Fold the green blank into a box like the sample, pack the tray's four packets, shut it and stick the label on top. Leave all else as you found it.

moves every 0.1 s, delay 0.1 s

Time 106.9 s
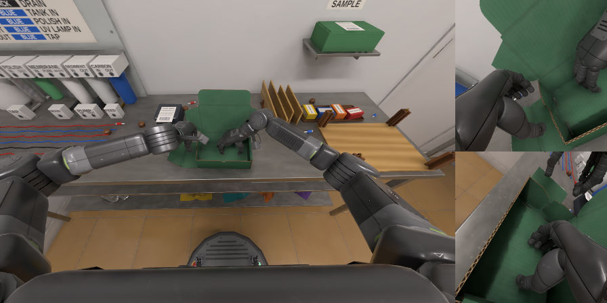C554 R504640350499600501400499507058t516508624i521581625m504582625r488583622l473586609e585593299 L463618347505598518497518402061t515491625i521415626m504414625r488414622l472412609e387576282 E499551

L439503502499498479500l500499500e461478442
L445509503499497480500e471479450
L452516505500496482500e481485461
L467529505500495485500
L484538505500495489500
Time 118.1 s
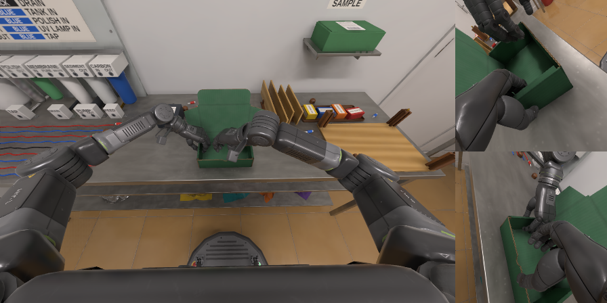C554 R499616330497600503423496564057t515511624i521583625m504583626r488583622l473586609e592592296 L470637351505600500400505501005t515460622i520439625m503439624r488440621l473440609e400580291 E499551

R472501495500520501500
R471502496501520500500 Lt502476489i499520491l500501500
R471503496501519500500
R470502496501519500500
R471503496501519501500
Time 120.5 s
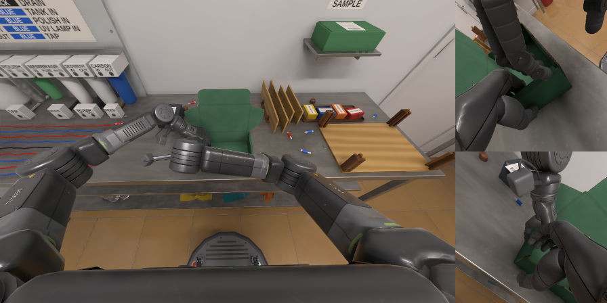C554 R470619326499600507483493598057t515511624i521583625m504583626r488583622l473586609e550598300 L470637351505600500400505501005t514459622i519439624m504439624r487440621l473440609e401580291 E499551

R506511498500496500500 Lt500495498i500508497
R504509499 Lt500496499m500501500
R502509499 Lt500496499i500507498
R502512499
R502515499
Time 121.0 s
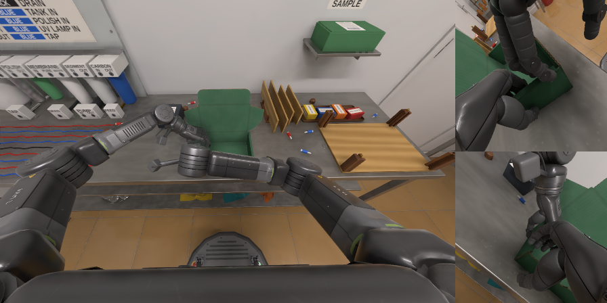C554 R471623326498600508478492597057t515511624i521583625m504582624r488583622l473586609e554600300 L470637351505600500400505501006t515461623i521440624m504440624r487441621l472440609e401580291 E499551

R502515498m500501502 L500501499
Rm500502503
Rm500502504
hold
Rm500503505 Lt501497500
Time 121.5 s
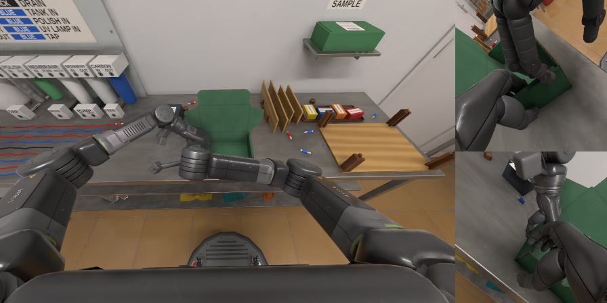C554 R471624326498599510478490597056t515511624i521583625m504582622r488583622l473586609e554600299 L470638351505600500400505501006t514461622i521440625m504440624r487441621l472440609e401581292 E499551

hold
Rm500504505
Rm500504505 Lt501496499m500501500
Rm500504505
Rm500505505
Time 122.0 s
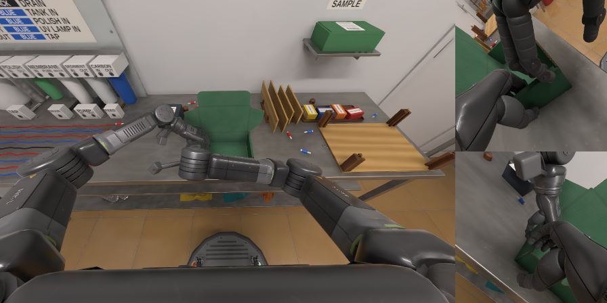C554 R471623326498599511478489597056t515511624i521583625m504582624r488583622l473586609e554600299 L470638351505600500400505501006t515461623i521440625m504440624r487441621l472440609e401581292 E499551

Lt501495499
Lm500501500
Rm500506504
Lt501494498i499508498m500502500
Rm500507504 Lt502483493i499514495m500505498r501503499
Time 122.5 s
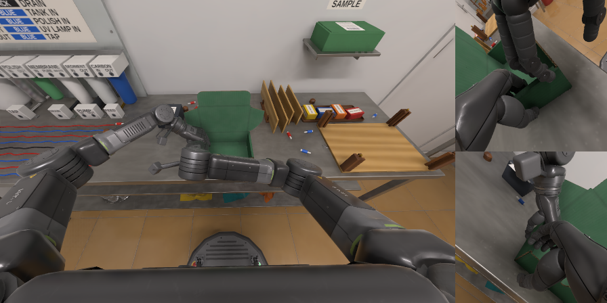C554 R471623326498599511478489597056t515511624i521583625m504582625r488583622l473586609e554600300 L470638351505600500400505501006t515461624i521440625m504440624r487441621l472440609e401581292 E499551

R502513499 Lt504473487i499518492m500508496r501504499l501501500
R502505500 L501499500500499500500t503478490i499516493m500506497
R504495501 L502498499500498501500t502484494i499512496m500505498r500503499
R514489509495500499500m501507503 L502497499500498501500t501493498i500505499m500502500r500501500l499500500
R528486519495500500500e523490508 L503496499500498501500t500500499i501500500m500499500r500499500l499499500
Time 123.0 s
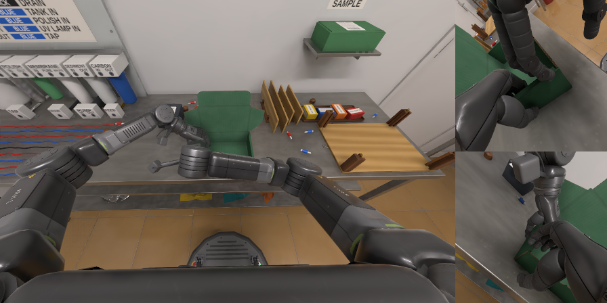C554 R472622326499600508478492597059t515511624i521583625m504587629r488583622l473586609e554600299 L470637350504600500400504499004t514461623i521441625m504441624r488442621l473441609e401580291 E499551

R540485528495500500500m500497497e535487508 L504495499500497501500t500501500i500499500l499498500
R546487531495500500500i500501500m500506496r500501500 L505494498500497501500t500498500i500501500m500501500r500501500l500499500
R546493534t500499500m500497497 L503478496t500498500i500500499m501500500r500500499
R543502536498499499500t500498500i500502500m500497499r500502500l500501500 L501459493500499501500t500499500i500499500m500499500r500499500l500499500
R532517532r500501500 L499450491499497500500t500508500i500492500m500492500r500495499l500492500
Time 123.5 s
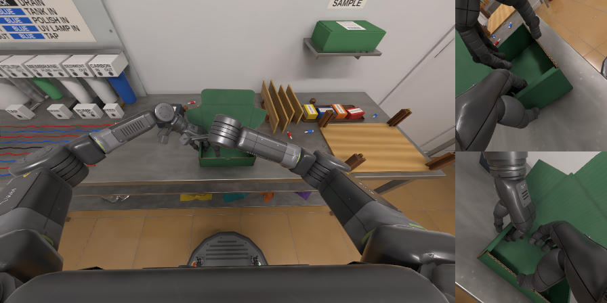C554 R492617341499600501478499598060t515510624i521583625m504588625r488584622l473586609e570595302 L471632349503600500400503496008t514462624i521440625m504440625r488440621l472439609e399579291 E499551

R522532526500499500500t500499500 L496456491497495500500t500506500i500495500m500496500r500497500l500497500
R511544514 L491471493493491499500t500509500i500494500m500494500r500494500l500494500e488485495
R505548506 L487482495491486497500t501504500i500499500m500498500r500497501l500498500
R501541500 L483490496489483497500t501508500i500494500m500493500r500492500l500492500
R500528499501500500500e501508493 L482493495489483497500t500503500i500498500m500498500r500497500l500497500
